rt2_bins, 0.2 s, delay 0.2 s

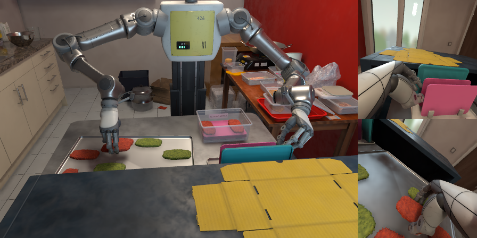R 603 -340 52, 2 1 -100, 100 0 2, 56, tips 12 13 134, 26 85 135, 7 85 135, -11 44 63. L 731 254 118, 28 -68 -68, -96 -22 -18, 14, tips 16 -35 134, 25 -66 135, 7 -66 135, -11 -43 71. Base. Camera 1420 -133 614, -87 4 -48, 5 100 -1

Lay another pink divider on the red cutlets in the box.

0 121 148 137 128 128 149 154 128 128 128 128 128 128 128 128 128 128 129 128 128 128 128 128 128 128 220 128 128 128 128 128 128 128 128 128 128 128 128 128 128 128
